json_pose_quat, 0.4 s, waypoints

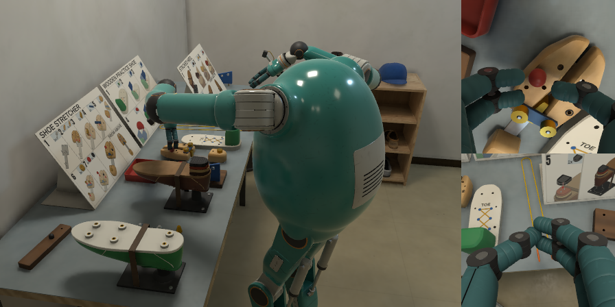R 470 -301 221, 66 39 -64, 51 -86 0, 0, tips 0 -5 145, 12 3 146, -12 4 146. L 543 100 51, -5 3 -100, 84 -54 -6, 24, tips 0 21 129, 12 -20 131, -12 -20 130. Base. Camera -641 1038 834, 60 -64 -48, -73 -68 0
{"right": {"position": [0.470, -0.301, 0.221], "rotation": [0.111, -0.874, -0.238, -0.409], "gripper": 0.000, "thumb": [0.000, -0.005, 0.145], "index": [0.012, 0.003, 0.146], "middle": [-0.012, 0.004, 0.146]}, "left": {"position": [0.543, 0.100, 0.051], "rotation": [0.024, -0.877, -0.480, 0.016], "gripper": 0.024, "thumb": [0.000, 0.021, 0.129], "index": [0.012, -0.020, 0.131], "middle": [-0.012, -0.020, 0.130]}, "base": [0.000, 0.000, 0.000]}

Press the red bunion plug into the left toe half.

{"right": {"thumb": [0.000, -0.004, 0.144], "index": [0.012, 0.001, 0.145], "middle": [-0.012, 0.003, 0.146]}, "left": {"position": [0.544, 0.102, 0.052], "rotation": [0.029, -0.877, -0.480, -0.003], "gripper": 0.014, "thumb": [0.000, 0.015, 0.129], "index": [0.012, -0.015, 0.131], "middle": [-0.012, -0.015, 0.130]}}
